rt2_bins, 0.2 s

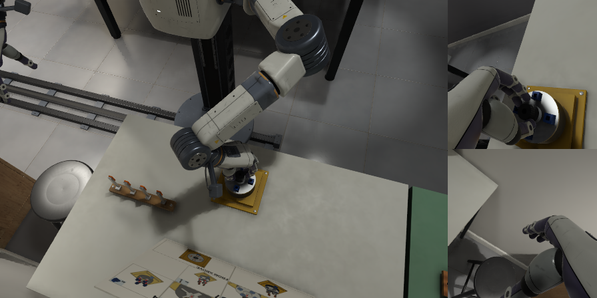R 541 -253 290, 0 0 -100, 100 0 0, 96, tips 15 -12 123, 21 106 124, 4 106 125, -13 107 122, -28 104 102. L 539 337 92, 0 0 -100, 64 -77 0, 27, tips 15 -25 124, 24 -67 125, 6 -68 125, -10 -40 66, -21 -39 60. Camera 850 448 834, -44 -21 -87, -32 94 -7

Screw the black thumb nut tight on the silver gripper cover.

0 128 128 128 128 128 128 0 128 128 128 128 128 128 128 128 128 128 128 128 128 128 128 128 129 128 128 127 127 185 128 128 128 128 128 128 128 128 128 128 128 128 128 128 128
